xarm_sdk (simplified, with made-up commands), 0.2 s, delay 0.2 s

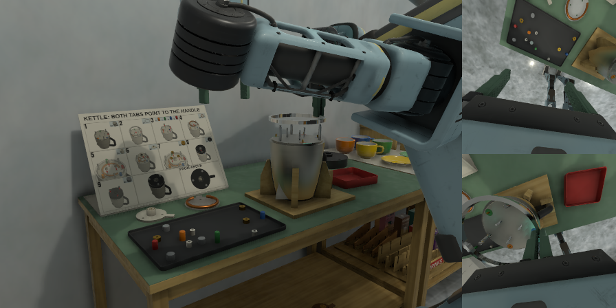R 429 -74 261, 0 -1 -100, -25 -97 1, 5. L 394 344 337, -1 -1 -100, 2 -100 1, 110. Base. Camera -159 874 395, 69 -68 -23, -70 -71 0
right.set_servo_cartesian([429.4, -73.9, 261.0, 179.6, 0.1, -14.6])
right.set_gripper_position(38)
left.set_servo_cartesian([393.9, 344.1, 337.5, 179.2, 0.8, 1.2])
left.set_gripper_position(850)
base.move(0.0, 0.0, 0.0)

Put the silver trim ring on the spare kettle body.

right.set_servo_cartesian([426.8, -74.3, 224.4, 179.6, 0.2, -14.6])
right.set_gripper_position(0)
left.set_servo_cartesian([393.8, 344.2, 337.6, 179.2, 0.8, 1.2])
